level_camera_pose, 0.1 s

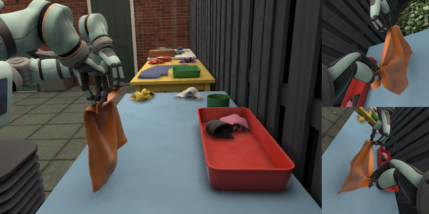R -161 157 589, 0 100 -1, 55 0 83, 0, tips 13 35 103, 17 46 105, 4 45 105. L -151 158 768, 0 100 0, -71 0 71, 2, tips 13 -34 103, 17 -48 105, 3 -49 105. Base. Camera 425, -1 29 96, 100 4 0
R460539397500600499555500583000t500500500i500500500m500500500 L462540442500600500429500571002t500500500i500500500m500500500 B500500500

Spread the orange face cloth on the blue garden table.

R457536405500600500555500584000t503520490i499487493m500493497 L460536450499600500429499571000t503481491i500514494m500507497
